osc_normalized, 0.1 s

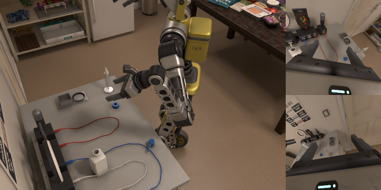R 374 -104 406, 65 70 -30, 69 -71 -16, 110. L 245 475 300, 85 -3 -53, 0 -100 5, 91. Base. Camera -39 1227 1016, 15 -71 -68, -98 -21 0

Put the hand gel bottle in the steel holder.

[0.000, 0.000, 0.000, 0.000, 0.000, 0.000, -1.00, -0.003, 0.068, -0.071, 0.013, 0.009, 0.128, -0.60, 0.000, 0.000, 0.000]
